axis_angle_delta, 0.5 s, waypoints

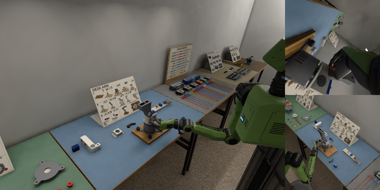R 550 -237 145, 81 -58 -2, 58 81 1, 10, tips 15 32 124, 24 58 125, 6 56 125, -10 43 55. Base. Camera 524 718 826, 10 -88 -46, -99 -15 6

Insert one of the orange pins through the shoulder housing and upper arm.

position: 1.0 -0.7 0.0; rotation: 0.71 -0.70 -0.02 0.9; gripper: 0.0; thumb: 0.0 1.0 -0.3; index: -0.1 -0.6 -0.2; middle: 0.0 -0.6 -0.3; ring: 0.0 0.0 0.0
base: 0.0 0.0 0.0
